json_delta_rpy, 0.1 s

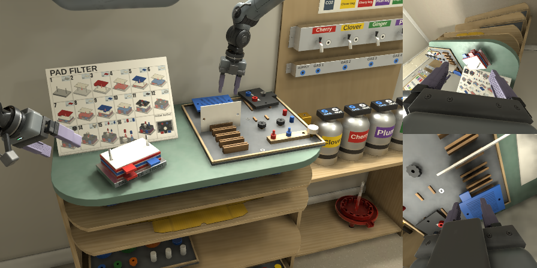R 381 -331 127, -1 16 -99, 12 98 16, 48. L -138 175 244, 41 -54 -73, 35 84 -43, 94. Base. Camera -954 -77 735, 85 -9 -51, -12 -99 -1

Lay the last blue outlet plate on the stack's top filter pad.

{"right": {"position": {"x": 0.8, "y": -1.7, "z": -6.7}, "rotation": {"roll": -2.3, "pitch": -0.3, "yaw": 2.7}}}
